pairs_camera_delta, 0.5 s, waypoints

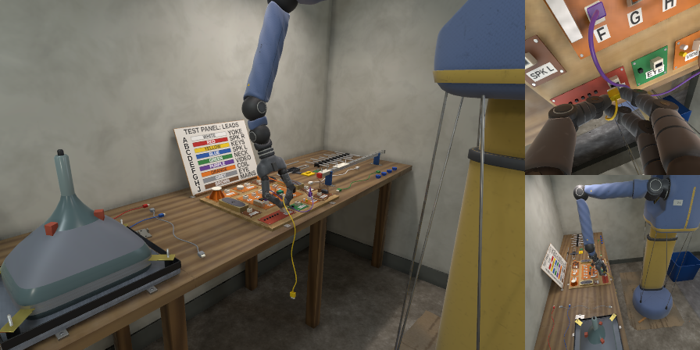R 76 100 1219, 33 94 9, 90 -34 28, 0, tips 0 -12 175, 15 19 179, -15 -3 173. Base. Camera 1232, 0 -96 -29

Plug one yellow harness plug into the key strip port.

position x=-9 y=+12 z=-40 rotation rx=+0.0 ry=+0.0 rz=-0.1 thumb thumb_x=+0 thumb_y=+24 thumb_z=-13 index index_x=+0 index_y=-25 index_z=-11 middle middle_x=+0 middle_y=-8 middle_z=-4 | base forward=+0 left=+0 turn_left=+0.0
